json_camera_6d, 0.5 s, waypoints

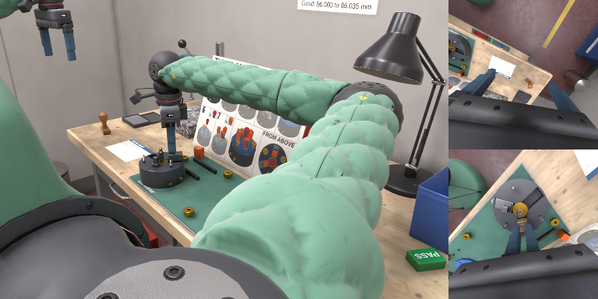R -141 -10 1002, 0 91 42, -18 -41 90, 11. L -472 -274 1067, 0 91 41, -80 -25 55, 110. Camera 508, 0 -91 -41
{"right": {"position": [-0.141, -0.010, 1.002], "rotation": [-0.984, 0.076, -0.161, -0.178, -0.408, 0.895], "gripper": 0.011}, "left": {"position": [-0.472, -0.274, 1.067], "rotation": [-0.607, 0.329, -0.724, -0.795, -0.249, 0.553], "gripper": 0.110}}

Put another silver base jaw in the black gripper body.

{"right": {"position": [-0.142, -0.003, 1.005], "rotation": [-0.984, 0.077, -0.160, -0.178, -0.408, 0.895], "gripper": 0.000}, "left": {"position": [-0.472, -0.274, 1.067], "rotation": [-0.607, 0.328, -0.724, -0.795, -0.250, 0.553], "gripper": 0.110}}
